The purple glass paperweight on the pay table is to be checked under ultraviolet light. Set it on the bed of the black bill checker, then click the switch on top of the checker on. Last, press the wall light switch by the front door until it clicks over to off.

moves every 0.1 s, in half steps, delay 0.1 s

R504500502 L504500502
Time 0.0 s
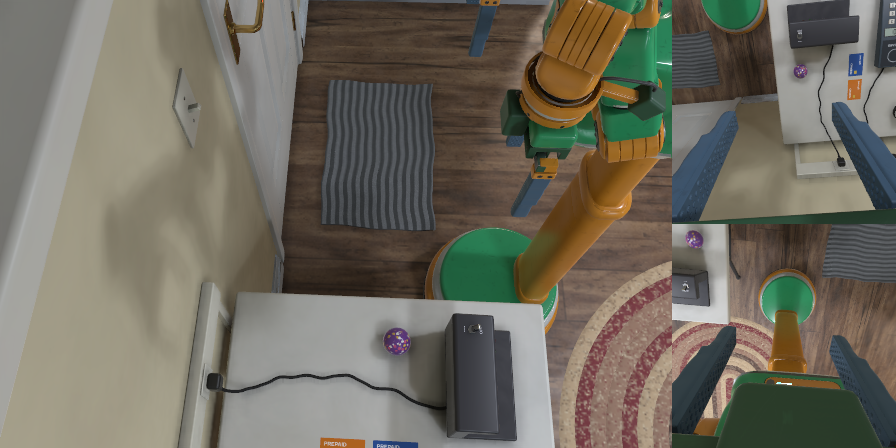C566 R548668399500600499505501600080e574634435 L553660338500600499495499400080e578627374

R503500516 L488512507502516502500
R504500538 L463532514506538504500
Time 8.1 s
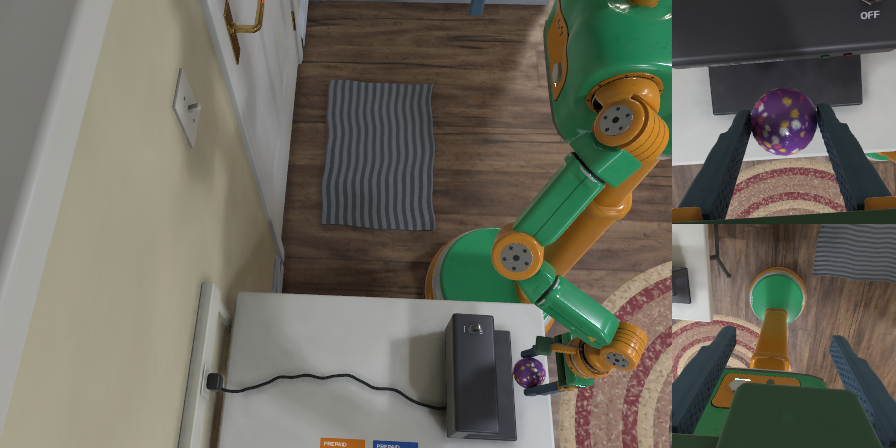C566 R549668417501600499505501600080e577628456 L582786306465594503505499600055e566714337

L502568502
L502536500
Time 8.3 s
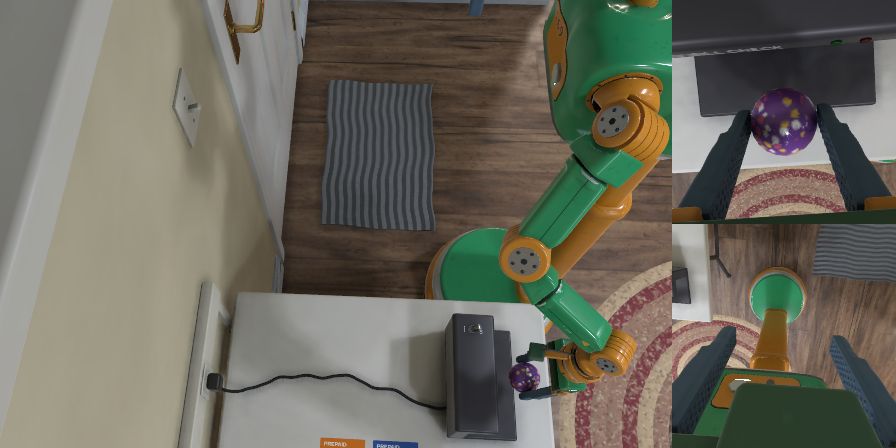C566 R549668417501600499505501600080e577628456 L582795306466594503505499600055e570717338

L504510500
L504498502498500500500
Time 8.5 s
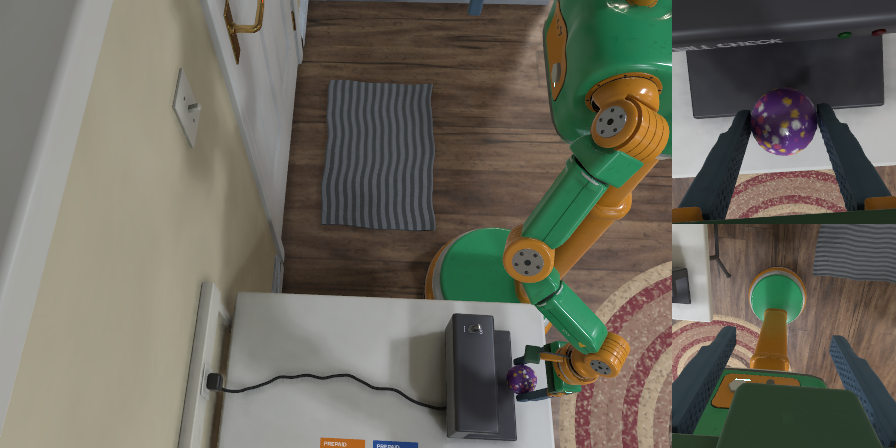C566 R549668417501600499505501600080e577628456 L582798306466594502505499600055e572718338

L502498502
L498502502
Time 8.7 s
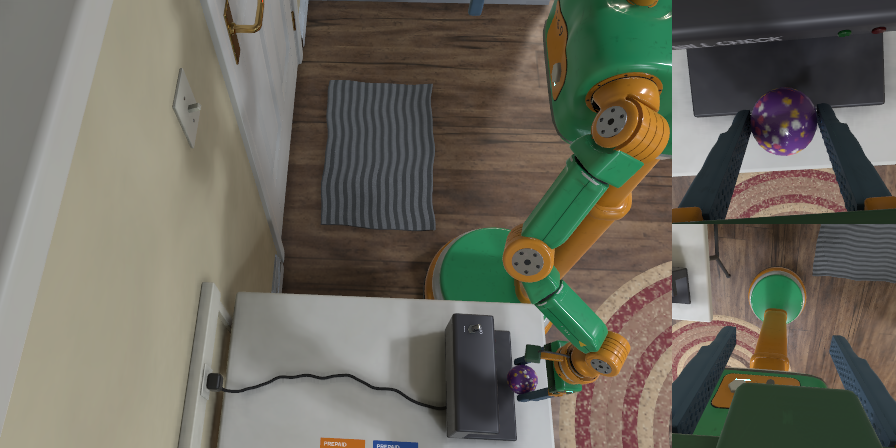C566 R549668417501600499505501600080e577628456 L582798306466594502505500600055e572719338

L476512505
L453524507
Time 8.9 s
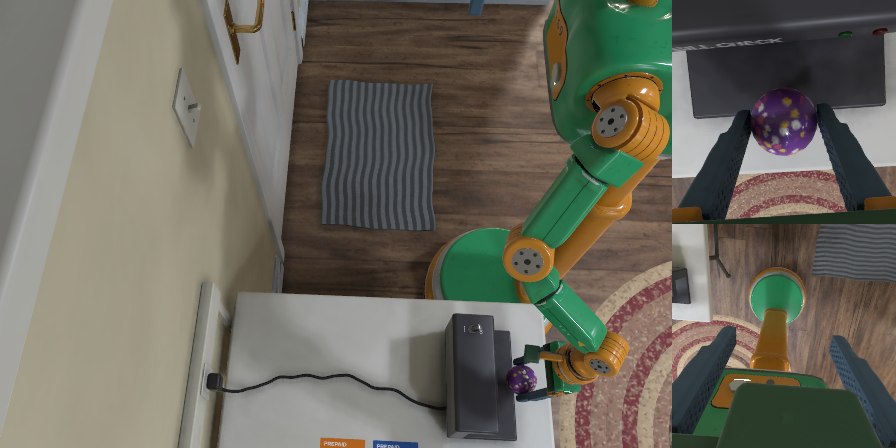C566 R549668417500600499505500600080e577628456 L581798306466594502505500600055e572719338

L447530509
L452528507
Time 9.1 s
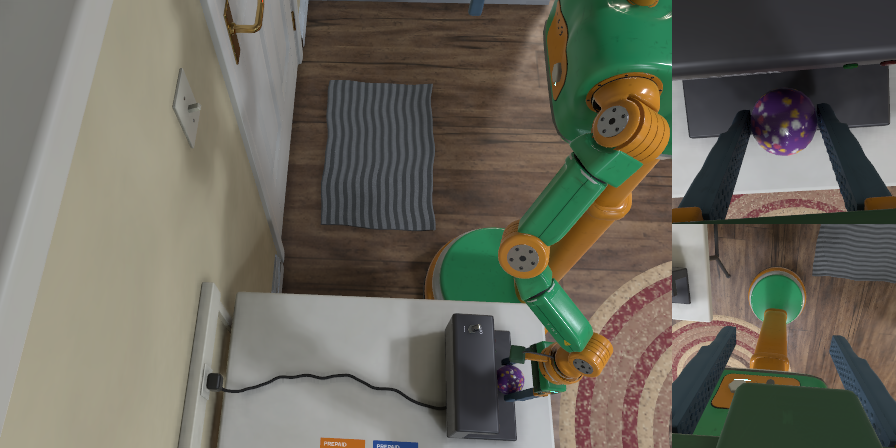C566 R549668417500600500505500600080e577628456 L577801306467594502505500600055e570718340

L470522506e503508512
L488516503500500502515
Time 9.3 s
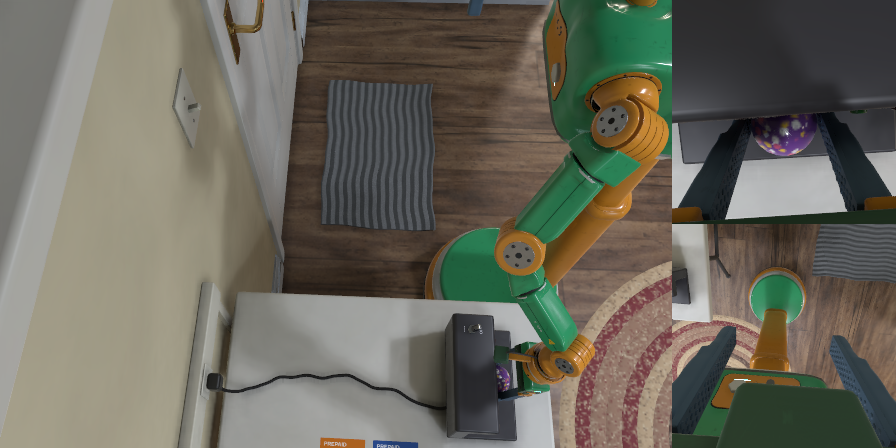C566 R549668417501600499505500600080e577628456 L570805307466594502505500600055e569718341

L498508502
hold
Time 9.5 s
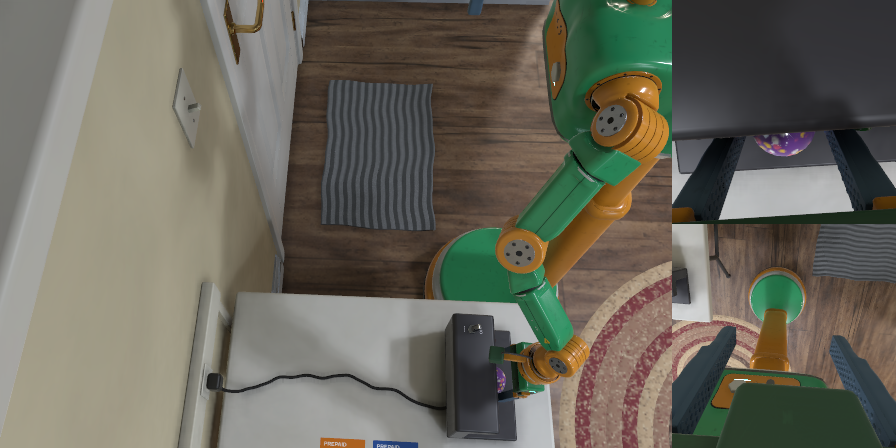C566 R549668417500600499505501600080e577628456 L569806307466594502505500600069e570719342

hold
hold
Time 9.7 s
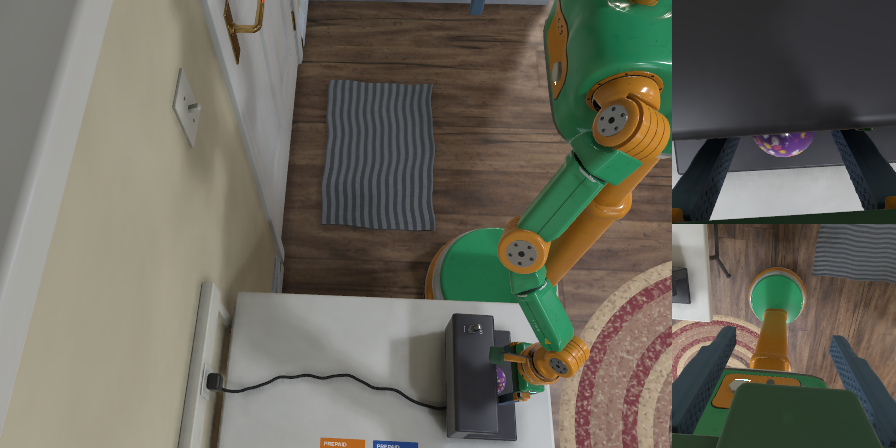C566 R549668417500600499505501600080e577628456 L569807307466594502505500600070e571720342

L502500502
hold
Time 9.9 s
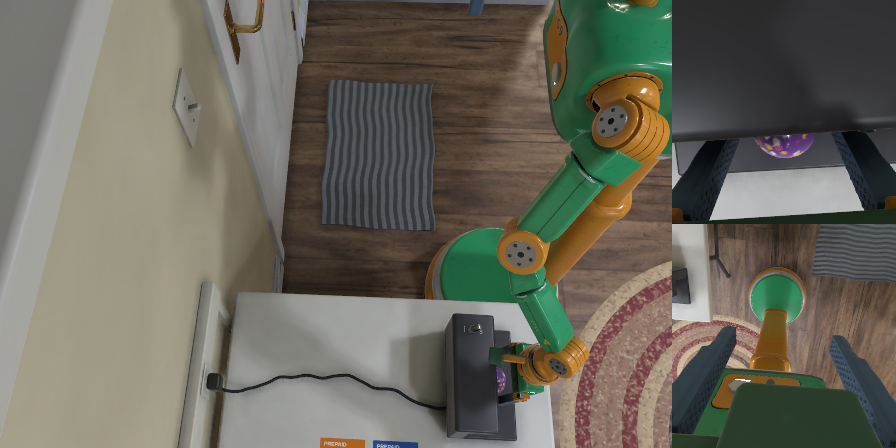C566 R549668417501600500505500600080e577628456 L569807307466594502505500600070e571720342

hold
hold
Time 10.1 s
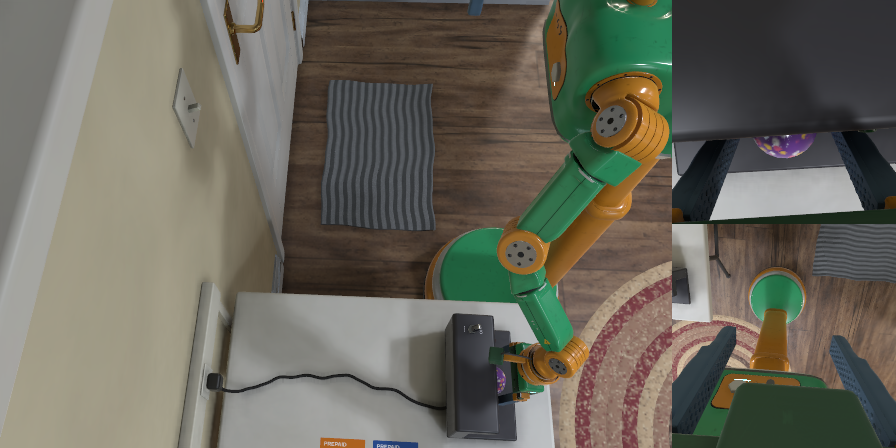C566 R549668417501600499505501600080e577628456 L569807307466594502505500600070e571720342

L516476501
L530450504500500500460
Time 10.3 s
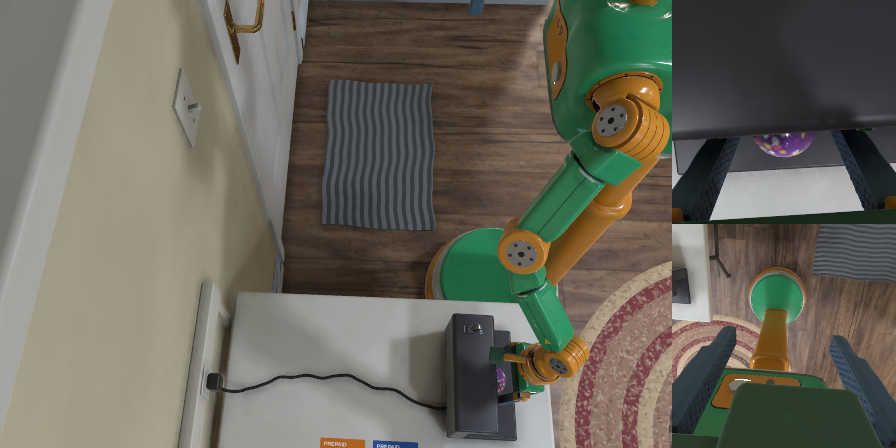C566 R549668417500600499505501600080e577628456 L570806307466594502505500600070e571720342

L535436514500500500460
L534430528500500502460
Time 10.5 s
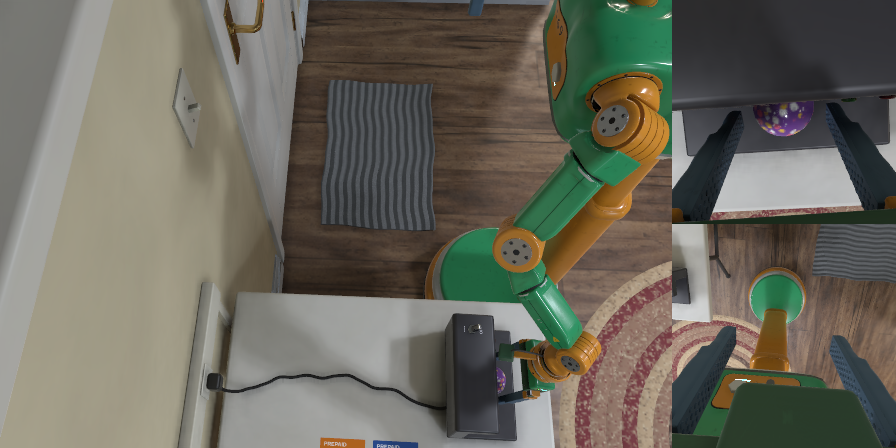C566 R549668417501600500505500600080e577628456 L573800307466594502505500600059e569719342

L525428546500500504460
L513430559502500504470
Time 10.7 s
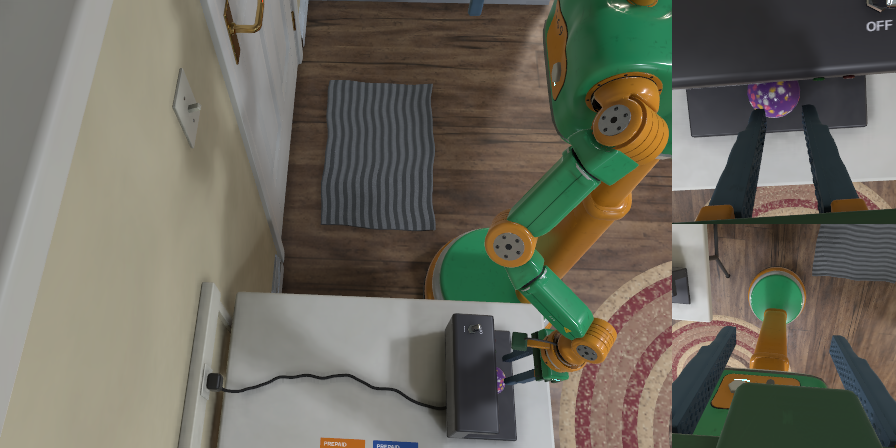C566 R549668417501600500505500600080e577628456 L577792311465594501505501600019e566717344

L498436564502500504500
L486444561
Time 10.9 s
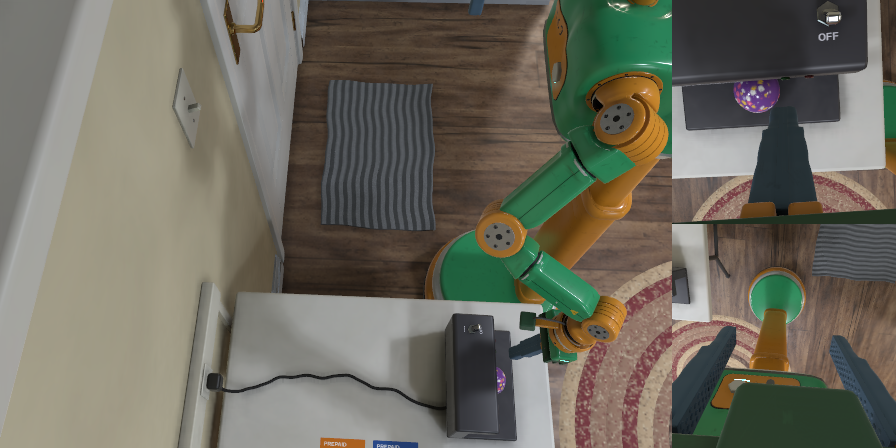C566 R549668417500600500505500600080e577628456 L577784317464593500504501600000e562716347

L473462547e466474526
L466482532
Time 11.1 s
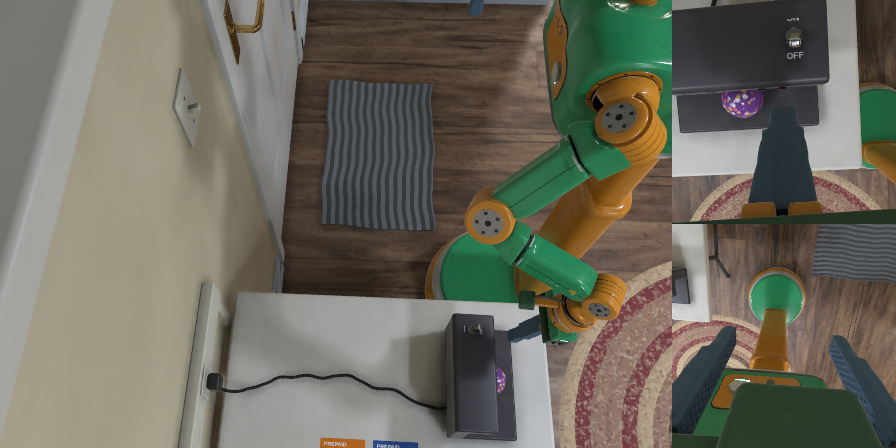C566 R549668417500600500505500600080e577628455 L576780322464593500504502600000e558714351

L477494517
hold
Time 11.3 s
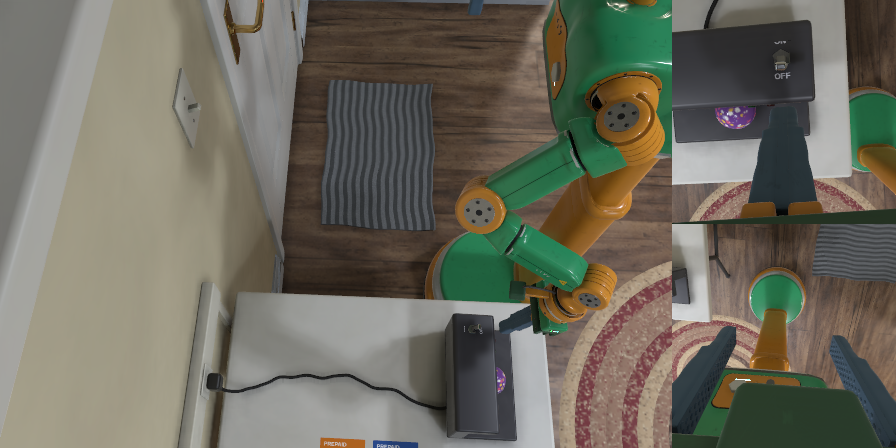C566 R549668417501600500505500600080e577628455 L571778325464593500505501600000e555711354

L502498502502500502500
hold
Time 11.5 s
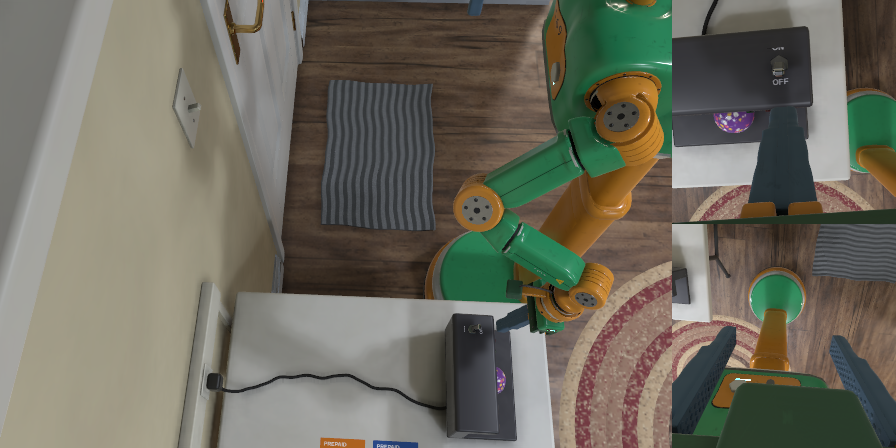C566 R549668417501600500505500600080e577628455 L571778326464593501505501600000e554710354

hold
L482508501
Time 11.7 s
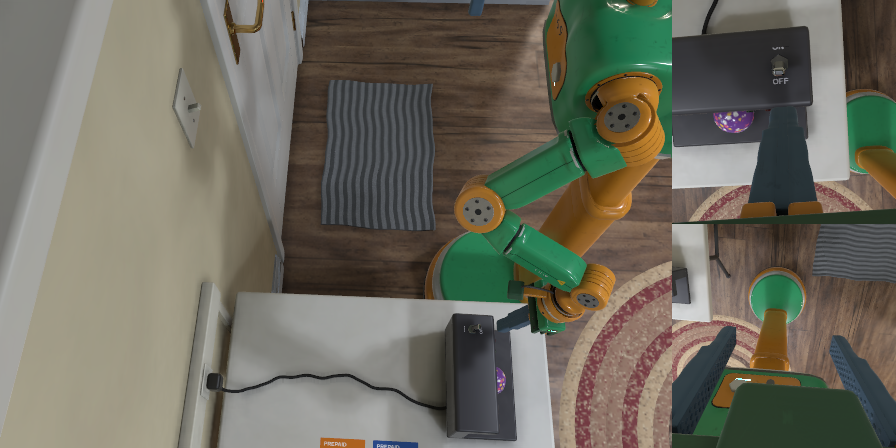C566 R549668417500600500505500600080e577628455 L571777325463593501505500600000e554710354

L462514500500500502500
L462508502
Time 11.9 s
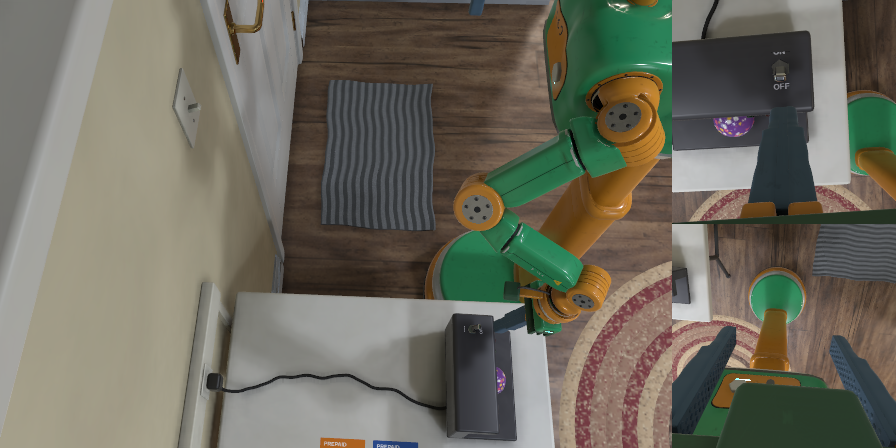C566 R549668417500600499505501600080e577628455 L569779325463593502505500600000e554710355

L474498502
L480494503
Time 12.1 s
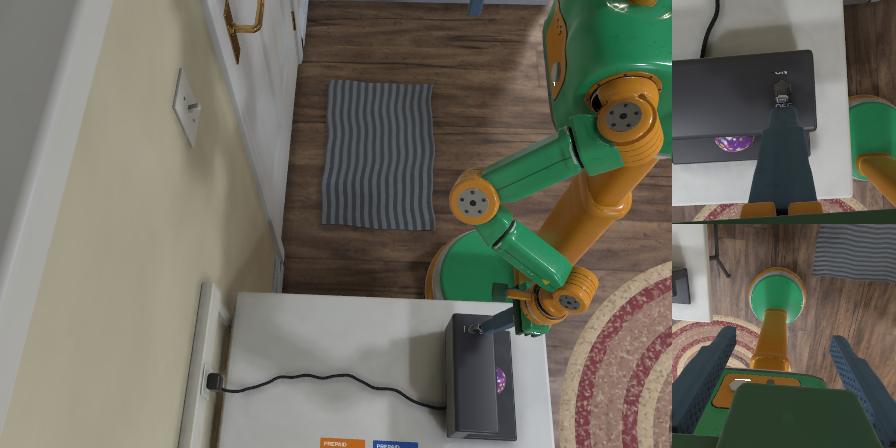C566 R549668417501600499505501600080e577628455 L565779325463593502505500600000e552708356

L482494503
L488496501
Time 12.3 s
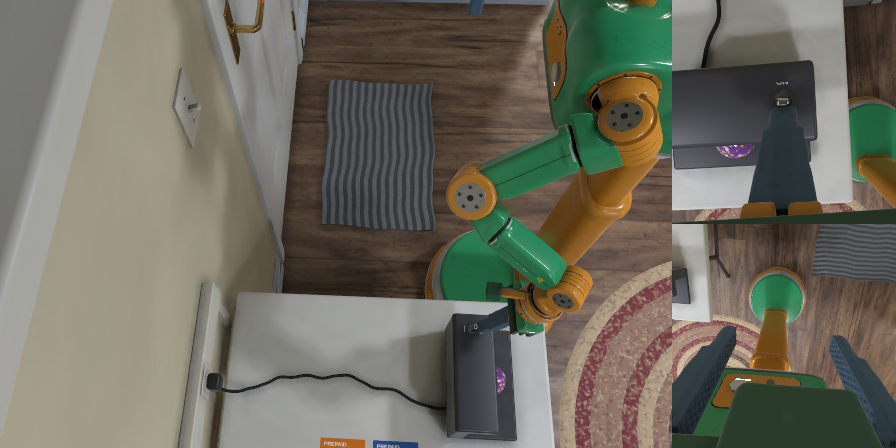C566 R549668417500600499505500600080e577628455 L562779326462593501505500600000e551707358

hold
L502498502
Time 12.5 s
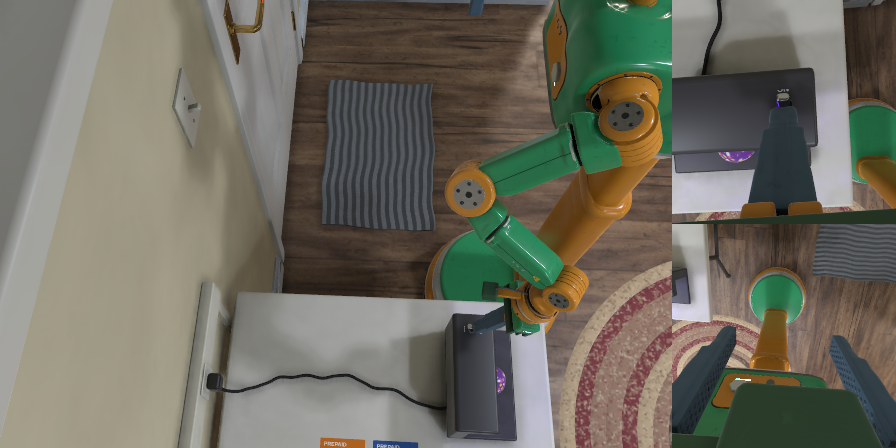C566 R549668417500600499505500600080e577628455 L561778325463593501505500600000e551706358

hold
hold
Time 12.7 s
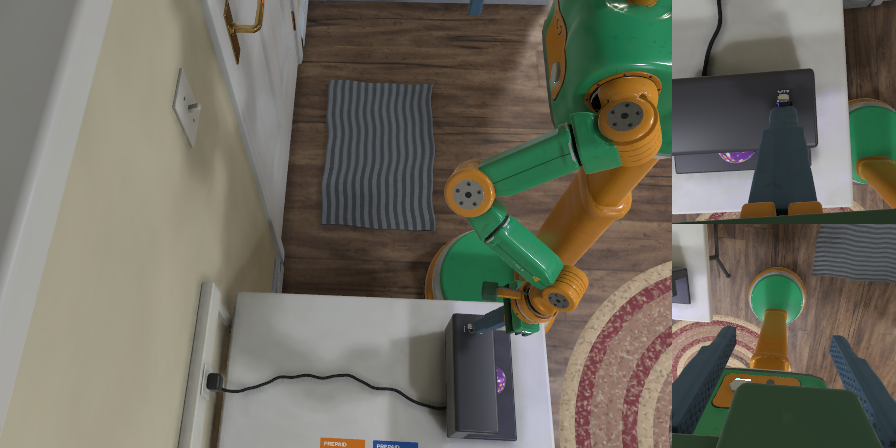C566 R549668417501600500505500600080e577628455 L561778326462593501505500600000e551706358

Le507512512
L502500500e516528527
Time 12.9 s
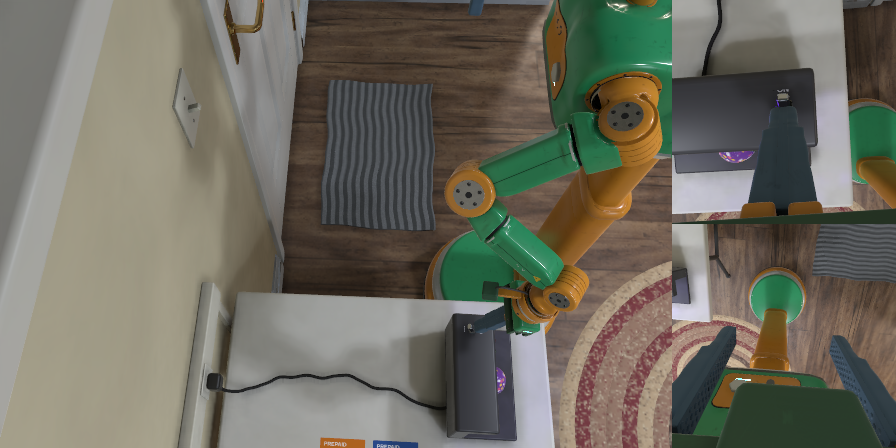C566 R549668417501600499505500600080e577628455 L561778326462593501505500600000e551706358

Le524536533
L506484500e521528525
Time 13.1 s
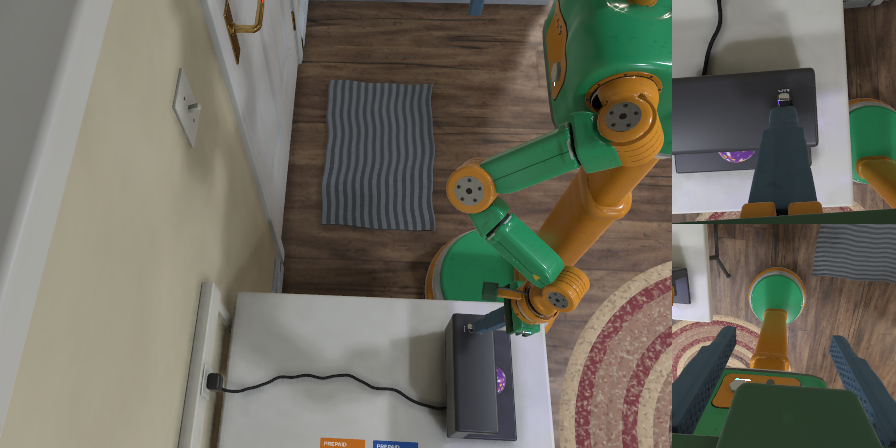C566 R549668417500600499505500600080e577628455 L561778325463593502505500600000e552708361

L520452499e514516509
L521428485490506499500e502504498
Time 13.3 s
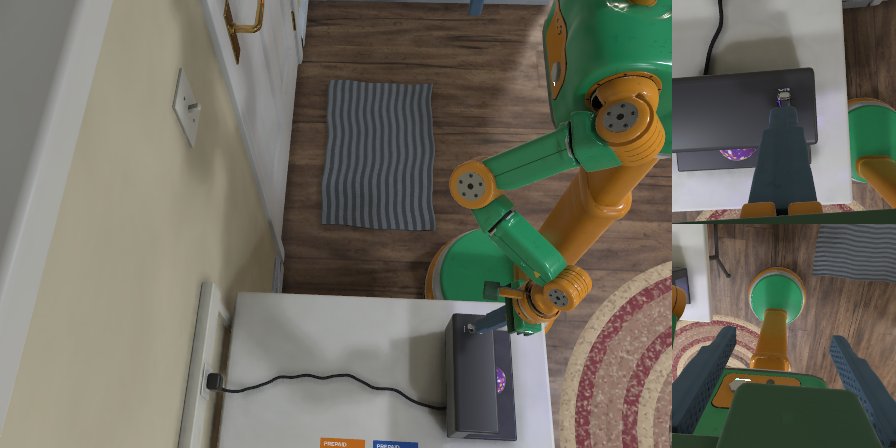C566 R549668417501600500505500600080e577628455 L562776325463593502505500600000e555712364

L506418460472514496500
L484420437458522492500
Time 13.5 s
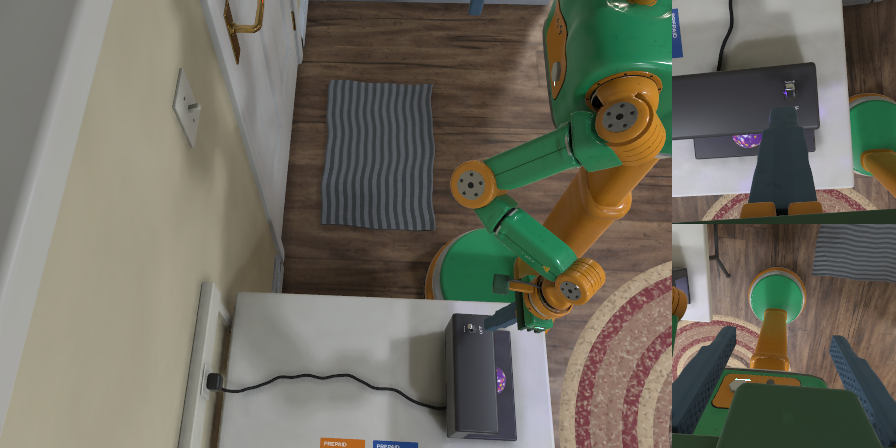C566 R549668417501600500505500600080e577628455 L564767323464593498508505600000e555712364

L464428422447528489500
L452430421441530489500
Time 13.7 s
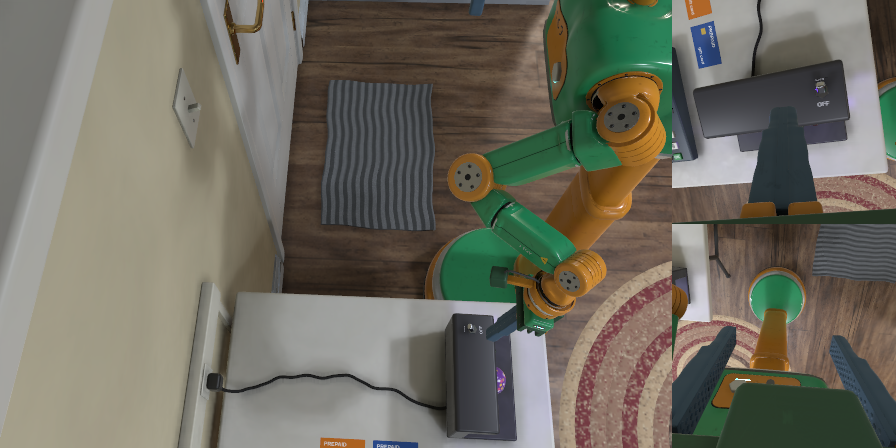C566 R549668417500600500505500600080e577628455 L562759315467593485517521596000e554711365

L444424427440532491500
L437416438442532493500
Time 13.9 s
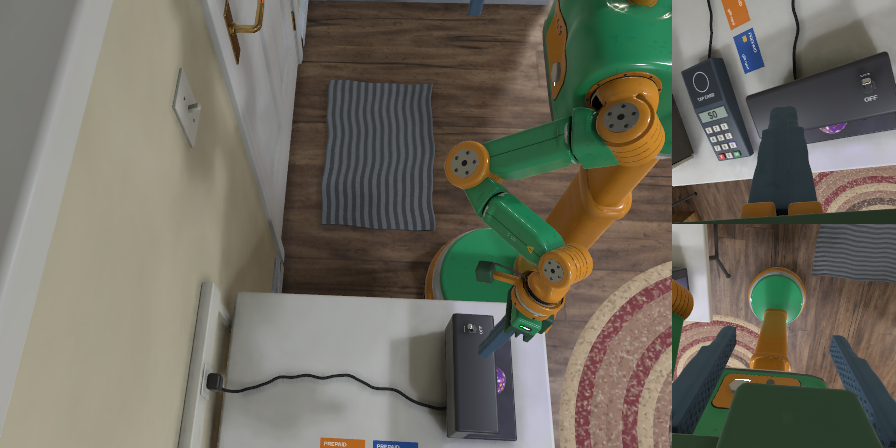C566 R549668417501600500505500600080e577628455 L556752307468590470529540587000e553709368

L431412450444530493500e498484540
L428412462446530495500e498484542
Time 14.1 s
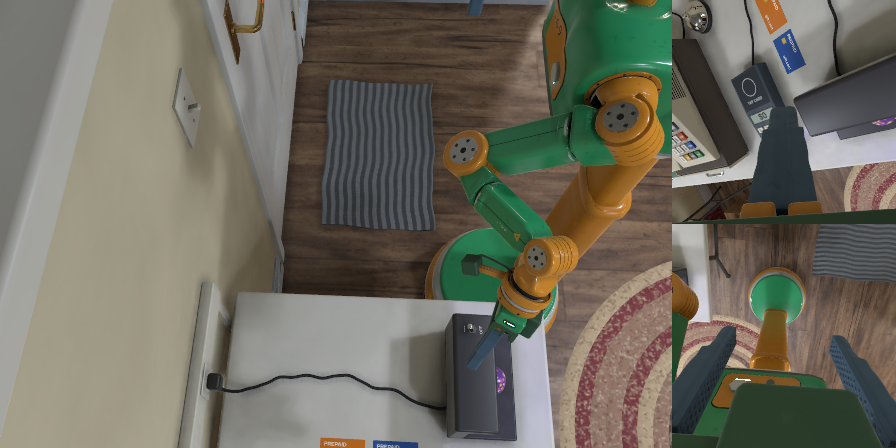C566 R549668417501600500505500600080e577628455 L549743301467583456540555574000e553708371

L424410470446530495500e508500533
L421408481448530495500e523524523
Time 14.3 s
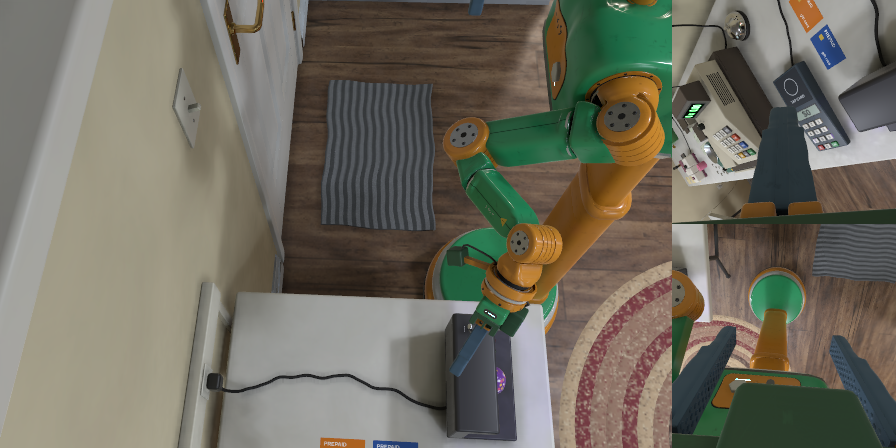C566 R549668417500600500505500600080e577628455 L541734297463575445549566557000e552706375

L418410497450530495500e533538514
L415414509452530497500e536540502
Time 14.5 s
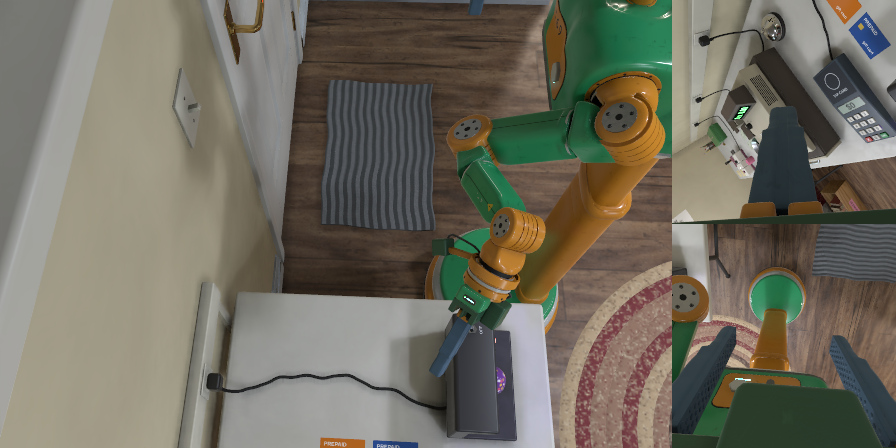C566 R549668417501600500505500600080e577628455 L532725296459566437556573539000e554708378

L415416517454530497500e531540488
L414418525456532497500e526536473
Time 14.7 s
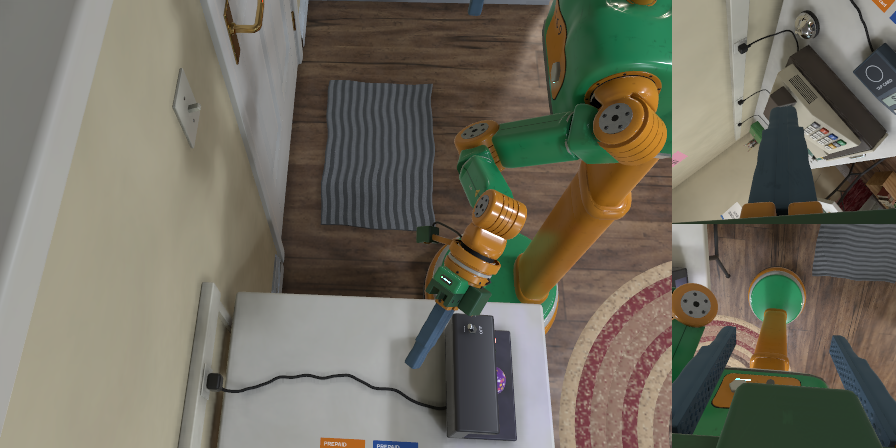C566 R549668417501600500505500600080e577628455 L523716297453556431560577521000e558712378

L414422535456532497500e520528471
L413428545458532498500e515520475
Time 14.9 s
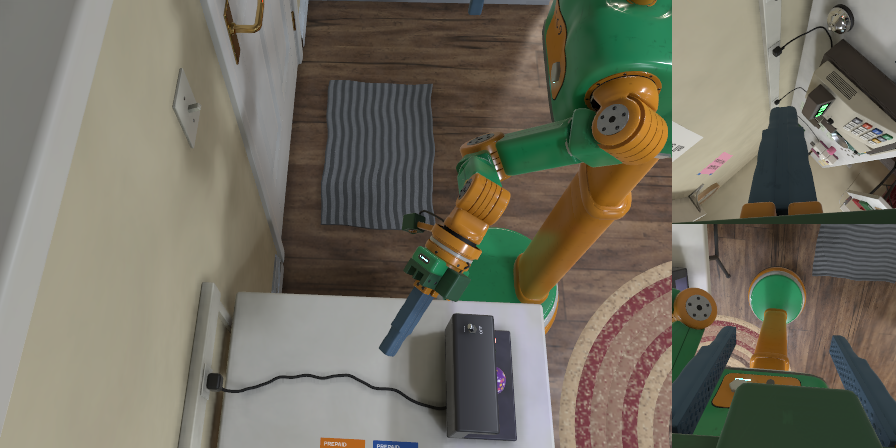C566 R549668417500600499505500600080e577628455 L514708300446546429563577502000e560715376

L417436557460534498500e511516479
L418440567460534498500
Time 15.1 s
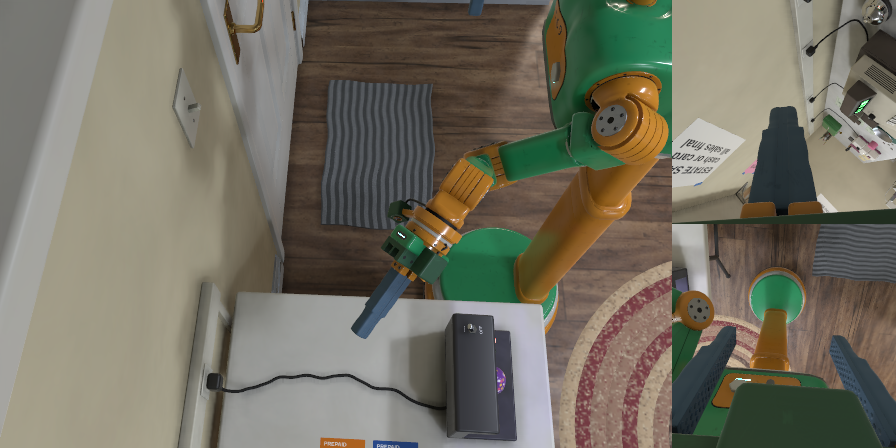C566 R549668417500600500505500600080e577628455 L504701305439536429564575484000e561717373

L422444572460534498500
L424446574462534498500
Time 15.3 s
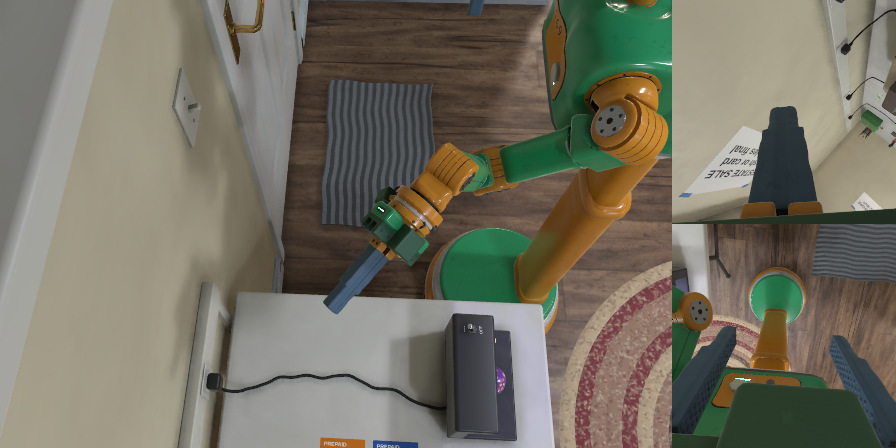C566 R549668417500600500505500600080e577628455 L496695312432528433562571466000e562718372

L425452580462534498500
L429460588464534498500
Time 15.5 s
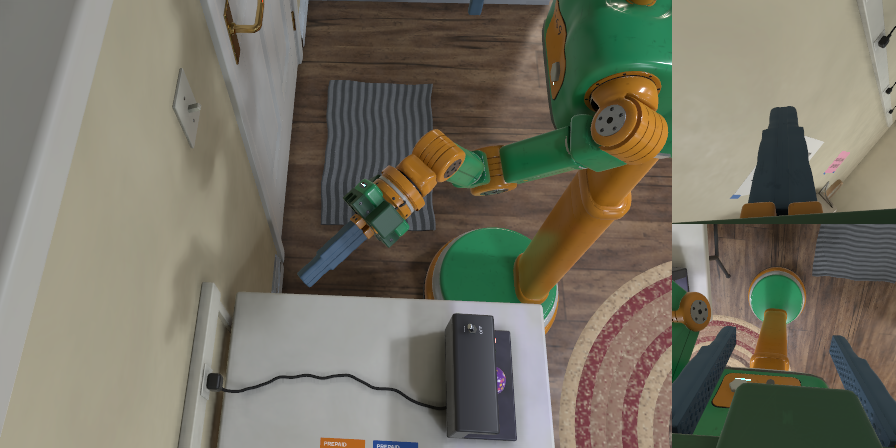C566 R549668417500600500505500600080e577628455 L487690320424520438558565450000e561718372

L434470598464534496500
L440480603466534496500e498498502
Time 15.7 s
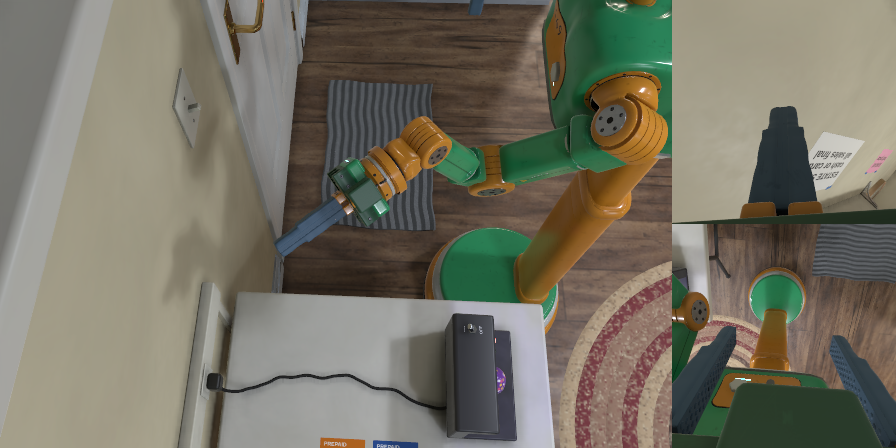C566 R549668417500600500505500600080e577628455 L480686329418514445552557436000e561717372

L444484605466536496500e496496502
L448486605468536496500e494494498
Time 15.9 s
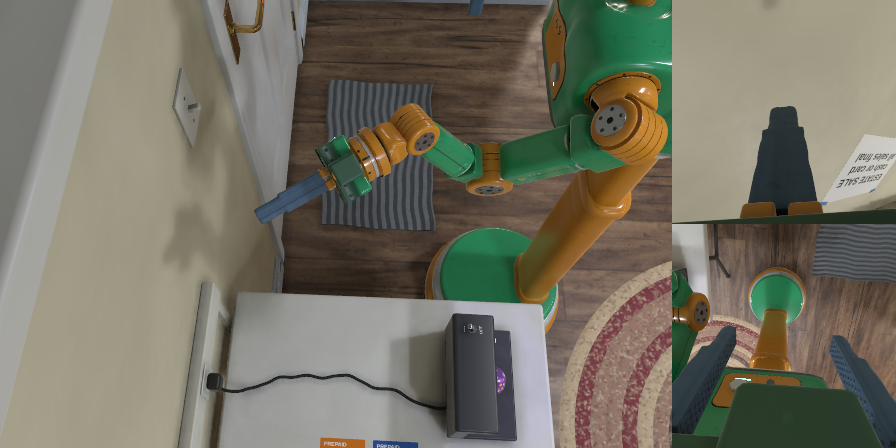C566 R549668417500600500505500600080e577628455 L475685338413510451547549427000e560717372

L452492609468536496500e492492494
L458504610468538494500e494494492
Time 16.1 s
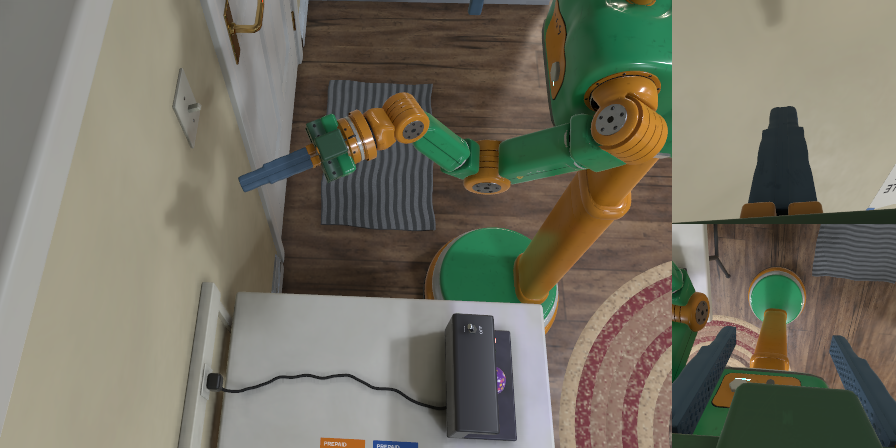C566 R549668417500600500505500600080e577628455 L469684349408507462538540416000e560716372

L467516612468538494500e496498494
L473522613470538494500e496498494
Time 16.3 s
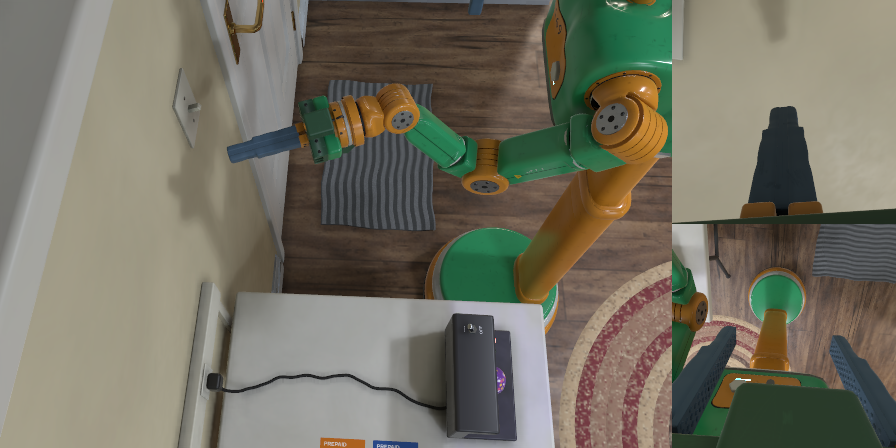C566 R549668417500600499505501600080e577628456 L463685364403505476524526407000e559716372

L477526615470538494500
L480524607472536494500e483488481
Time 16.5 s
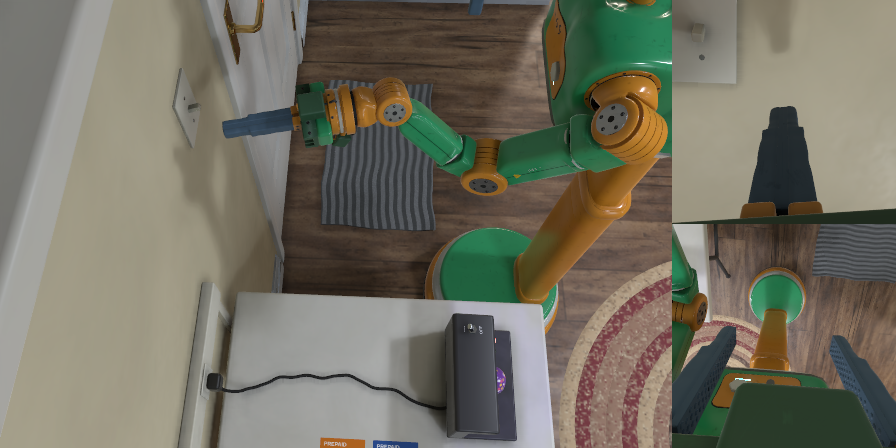C566 R549668417500600500505500600080e577628455 L460688376401505488512516402000e559716372

L485522587476530495500e481484479
L491516560482520495500e485486487
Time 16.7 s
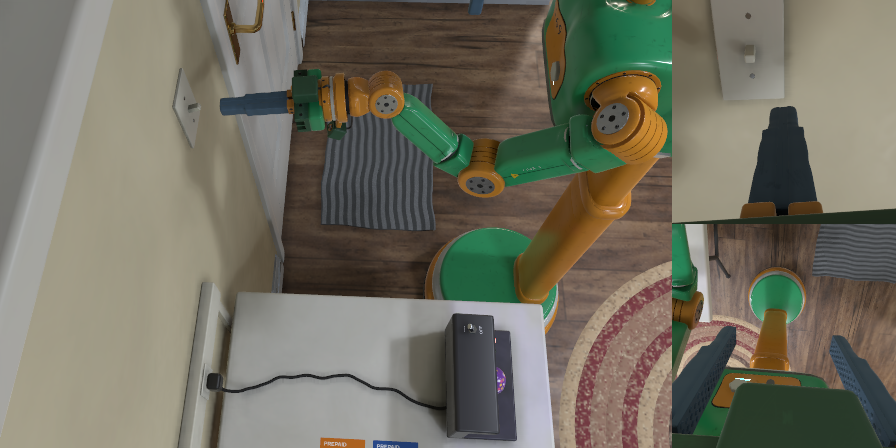C566 R549668417500600499505501600080e577628455 L458690387400507499501506400000e558715371

L498506528492510498500
hold
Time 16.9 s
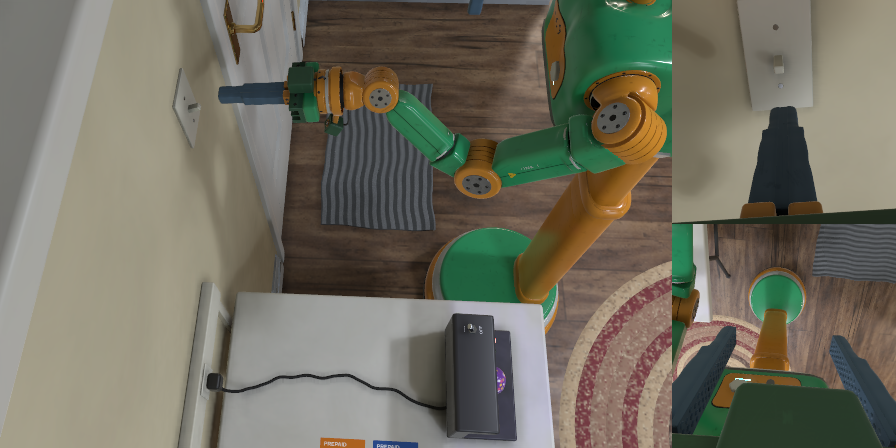C566 R549668417500600499505501600080e577628456 L457692392400509504496501400000e557713370

hold
hold
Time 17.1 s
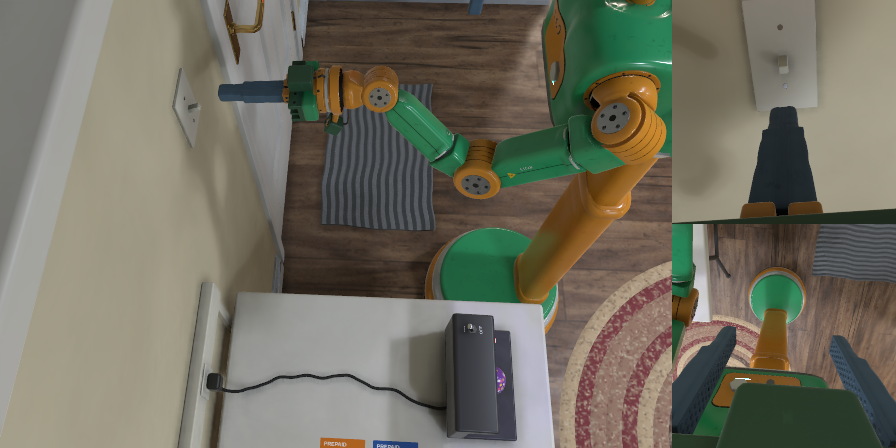C566 R549668417501600499505501600080e577628455 L457692392401509505495501400000e556713370

hold
hold
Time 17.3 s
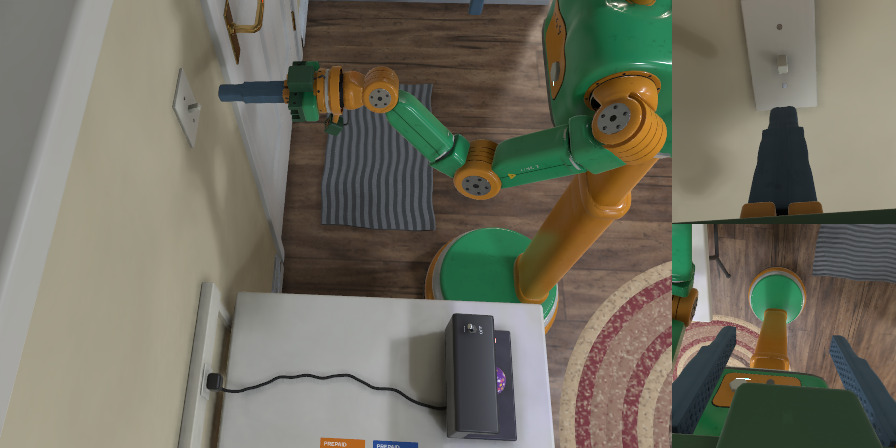C566 R549668417500600499505501600080e577628455 L457692392401509505495501400000e556713370

L502498498
hold
hold
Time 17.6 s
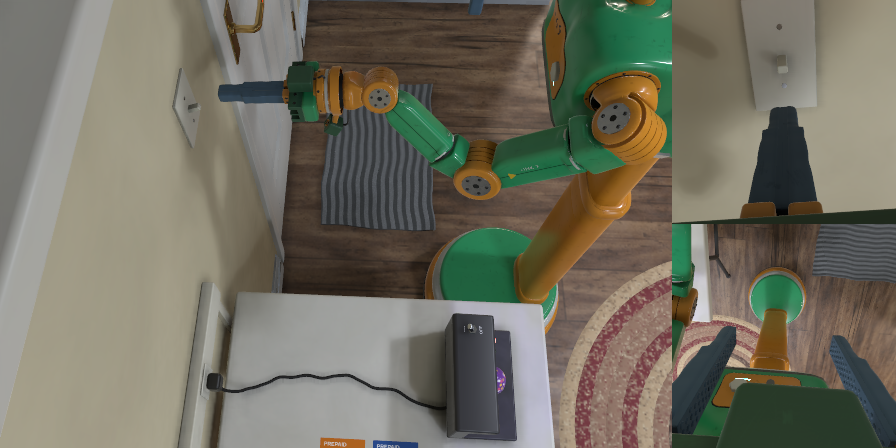C566 R549668417501600499505501600080e577628455 L457692392401509506495501400000e556713370

hold
L480504501
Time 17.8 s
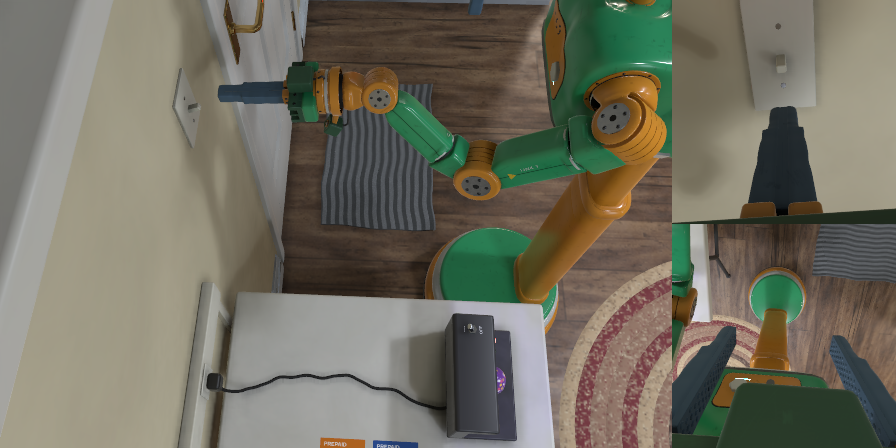C566 R549668417501600499505501600080e577628455 L457692392401509506494501400000e556713369

L456508503498502500500
L450514503
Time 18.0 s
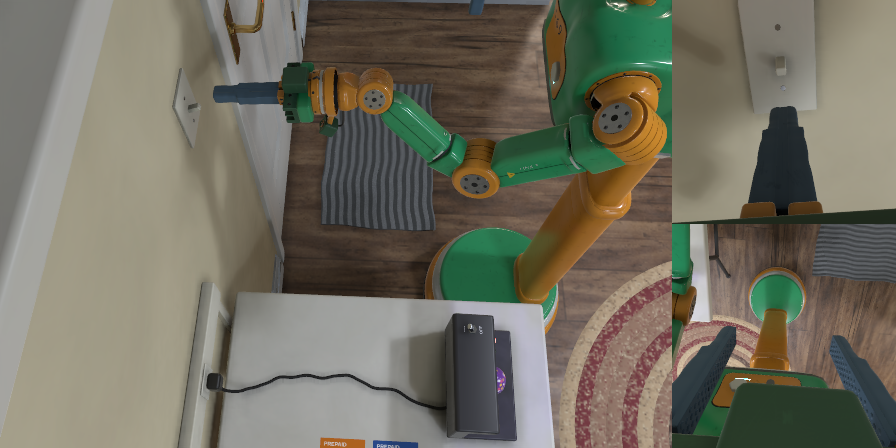C566 R549668417500600499505501600080e577628455 L455692392401509505495501400000e555712370

L456518501
L476524501
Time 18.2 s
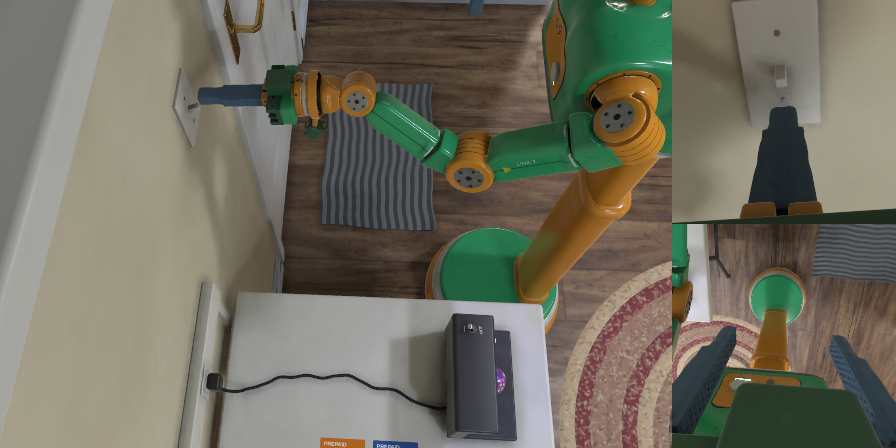C566 R549668417500600499505501600080e577628455 L449694392401509506494500400000e552708370

L496526502
L506526502
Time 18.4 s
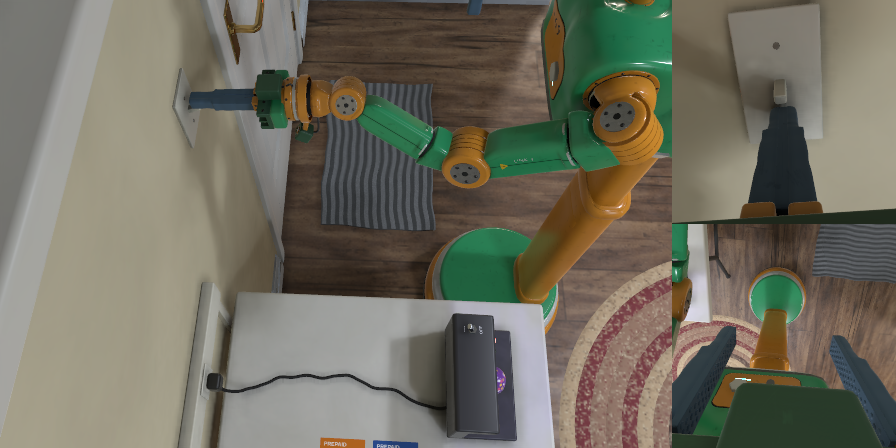C566 R549668417501600499505501600080e577628455 L445696392401509506494500400000e551706371

L506522502
L502514502
